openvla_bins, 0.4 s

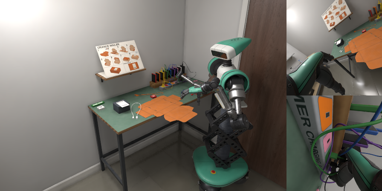R 473 -206 2461, 70 25 67, -59 -32 74, 3, tips 17 33 106, 18 59 108, 6 44 71, -10 40 63, -21 39 57. L 329 31 1418, -19 82 54, 83 43 -36, 96, tips 15 12 123, 21 -106 124, 4 -106 125, -13 -107 122, -28 -104 102. Base. Camera 1763, -4 -91 -42

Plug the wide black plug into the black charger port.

128 133 131 128 128 128 0 128 128 128 128 128 128 128 128 125 128 128 126 128 128 126 128 128 128 128 128 128 255 128 128 128 128 128 128 128 128 128 128 128 128 128 128 128 128 128 128
